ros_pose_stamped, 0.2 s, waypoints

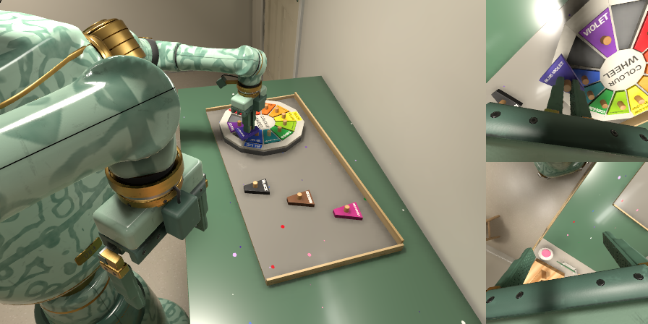R 411 -27 378, 0 0 -100, 0 100 0, 110. L 175 573 94, -1 0 -100, 10 99 0, 11. Base. Camera 616 -193 749, -39 63 -67, 86 51 -1
right_pose: {position: {x: 0.4108, y: -0.0275, z: 0.3777}, orientation: {x: -0.001, y: 1.000, z: 0.001, w: 0.002}}
right_gripper: {position: 0.1100}
left_pose: {position: {x: 0.1746, y: 0.5726, z: 0.0936}, orientation: {x: -0.052, y: -0.999, z: -0.001, w: 0.003}}
left_gripper: {position: 0.0115}
base: {forward: 0.0000, left: 0.0000, turn_left: 0.000}

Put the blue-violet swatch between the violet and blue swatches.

right_pose: {position: {x: 0.4110, y: -0.0277, z: 0.3778}, orientation: {x: 0.000, y: 1.000, z: 0.001, w: 0.003}}
left_pose: {position: {x: 0.1516, y: 0.5988, z: 0.0879}, orientation: {x: 0.084, y: -0.996, z: -0.005, w: 0.004}}
left_gripper: {position: 0.0000}
base: {forward: 0.0002, left: -0.0001, turn_left: 0.000}
